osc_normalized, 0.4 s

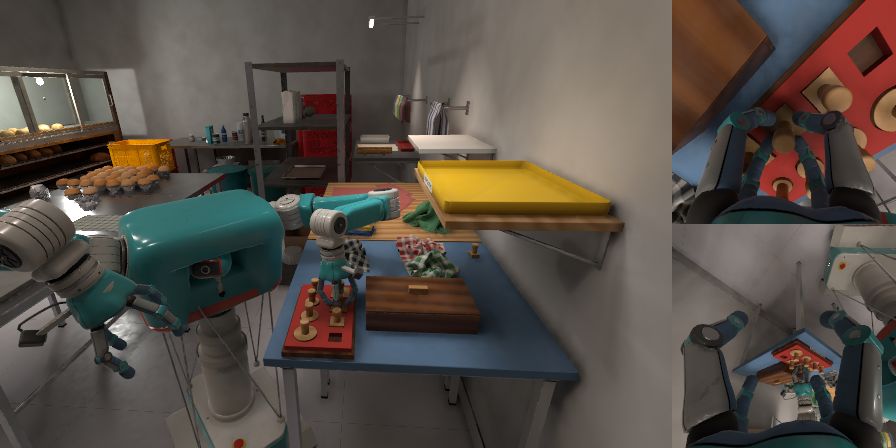R 497 -239 210, 7 42 -91, -72 65 24, 100, tips 0 -57 123, 56 0 123, 0 56 123, -56 0 123. L 431 193 48, 12 4 -99, 74 -67 6, 29, tips 0 22 123, 21 0 123, 0 -21 123, -22 0 123. Base. Camera 1018 -268 567, -73 57 -38, 62 78 -2

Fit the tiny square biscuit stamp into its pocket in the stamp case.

[0.000, 0.000, 0.000, 0.000, 0.000, 0.000, -0.58, 0.000, 0.000, 0.000, 0.000, 0.000, 0.000, 0.000, 0.000, 0.000, 0.000, 0.000, 0.000, -0.001, 0.006, 0.128, 0.000, 0.000, 0.000, 0.52, 0.000, 0.000, 0.000, 0.000, 0.000, 0.000, 0.000, 0.000, 0.000, 0.000, 0.000, 0.000, 0.000, 0.000, 0.000]
